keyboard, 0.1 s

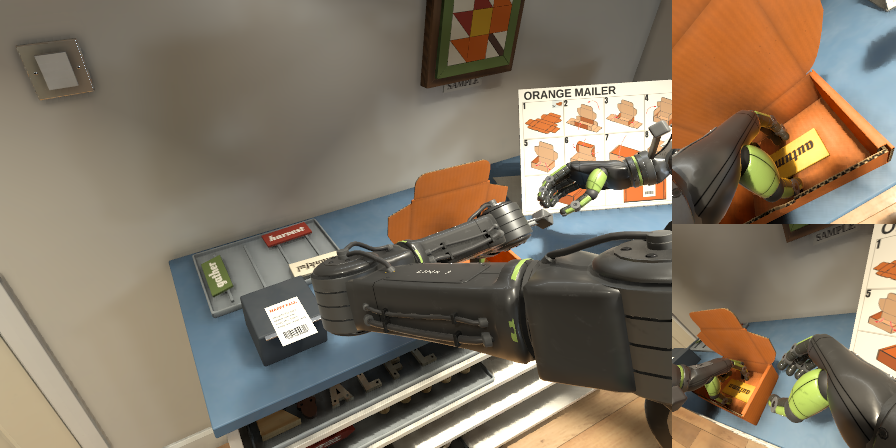R 414 479 724, -73 58 -36, -45 0 89, 37, tips 15 21 124, 21 72 126, 3 72 126, -12 72 122, -27 75 109. L 226 603 657, 1 100 0, 36 0 -93, 56, tips 15 -11 124, 24 -82 125, 6 -82 125, -10 -41 61, -22 -40 55. Base. Camera 620, -2 58 82, 100 4 0

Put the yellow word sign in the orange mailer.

L> z2
